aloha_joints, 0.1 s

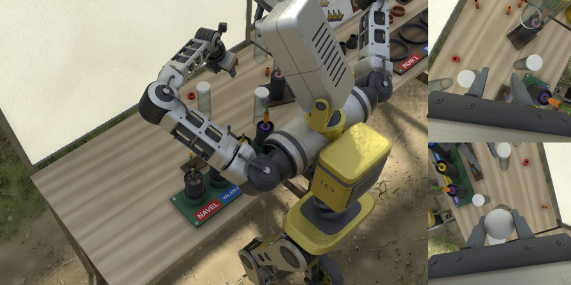R joints 126 46 -101 91 -54 91 -35, 443 -174 333, 4 29 -96, 99 -13 0, 46. L joints 119 23 -107 96 -60 57 -9, 449 -28 238, 11 -43 -90, -97 -26 1, 42. Torso joints 416. Base. Camera -386 707 1261, 49 -39 -78, -65 -76 -3
[2.074, 0.396, -1.864, 1.670, -1.040, 0.998, -0.154, 0.38, 2.204, 0.797, -1.757, 1.583, -0.947, 1.593, -0.613, 0.41, 0.416, 0.000, 0.000, 0.000]

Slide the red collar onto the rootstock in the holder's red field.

[2.017, 0.313, -1.937, 1.523, -1.083, 0.970, -0.102, 0.45, 2.247, 0.762, -1.704, 1.640, -0.880, 1.621, -0.585, 0.39, 0.416, 0.000, 0.000, 0.000]
